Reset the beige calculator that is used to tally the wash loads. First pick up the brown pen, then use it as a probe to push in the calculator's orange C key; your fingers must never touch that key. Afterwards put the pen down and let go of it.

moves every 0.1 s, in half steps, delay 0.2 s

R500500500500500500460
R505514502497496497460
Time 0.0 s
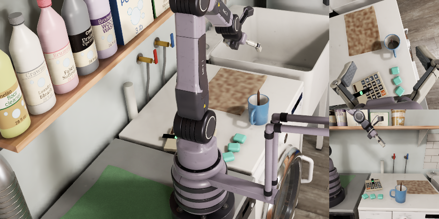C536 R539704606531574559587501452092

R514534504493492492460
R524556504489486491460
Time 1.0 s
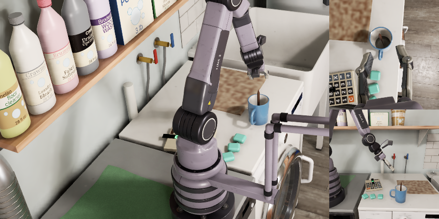C536 R553737610518580558598491482040

R511566529507474508500
R506550527506478507500
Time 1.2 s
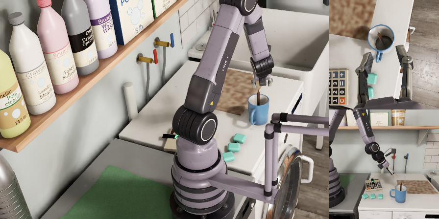C536 R555747613507579560600495494040

R503534523506482505500
R500518515505488502500
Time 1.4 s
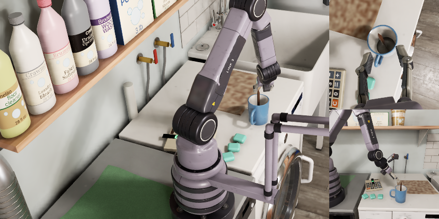C536 R556754616499578563600498503040

R499508506
hold
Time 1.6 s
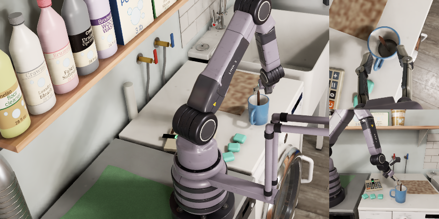C536 R556757618494576564600500509040

hold
hold
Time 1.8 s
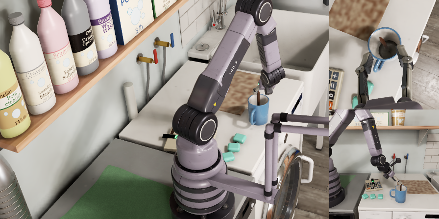C536 R556758619493576565599500510040

R499514513
R496528524
R495536531
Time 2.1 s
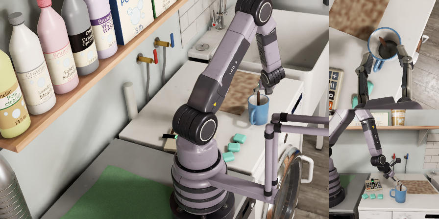C536 R556758619493576565599500510040

R495538531
R496536529
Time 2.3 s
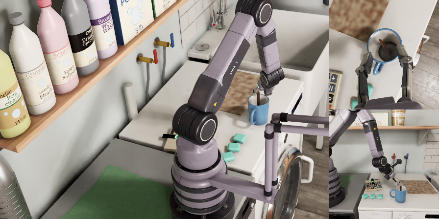C536 R556760621493576564599500510040

R497530525
R500522520
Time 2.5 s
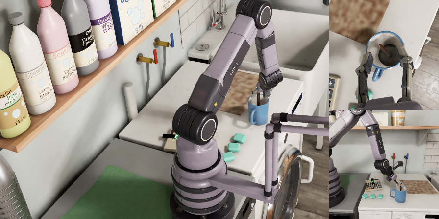C536 R555765625494576564599500510040

R498516514
R499508508
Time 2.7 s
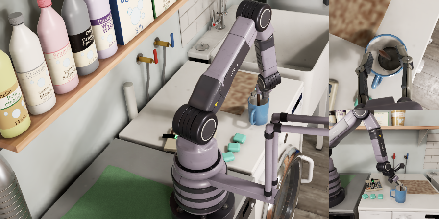C536 R555768627494576565599500510040

hold
hold
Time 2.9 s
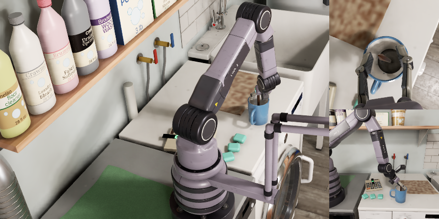C536 R555770629494576565599500510040

R500500500500500500460
hold
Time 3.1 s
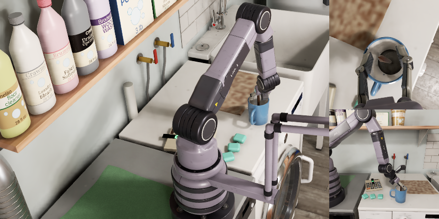C536 R555770629494576565599500510040

hold
hold
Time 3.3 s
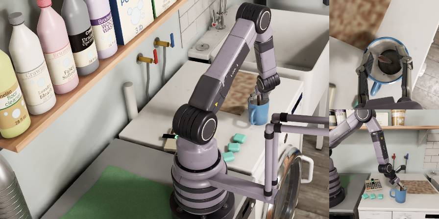C536 R555770629494576565599500510037

hold
hold
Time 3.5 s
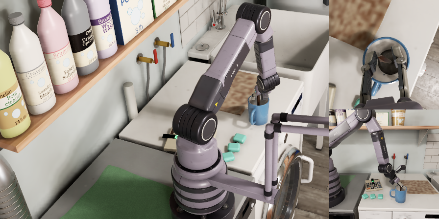C536 R555770629494576564599500510021

hold
hold
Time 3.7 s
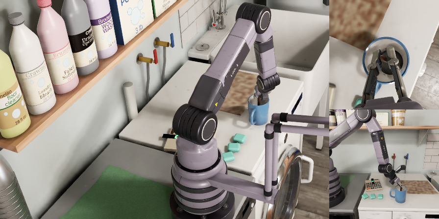C536 R555770629494576564599500510008

hold
hold
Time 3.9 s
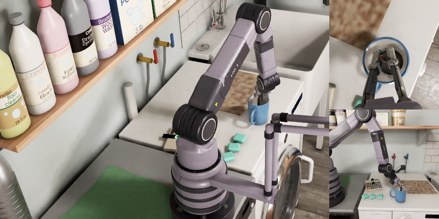C536 R555770629494576564599500510007

R500476500
R500452500
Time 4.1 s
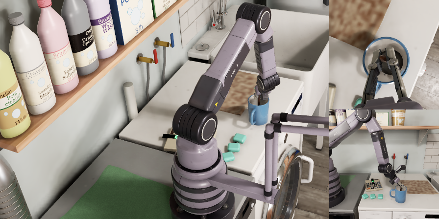C536 R555770629494576564599500510007

R500428500499498502500
R500412500499492502500
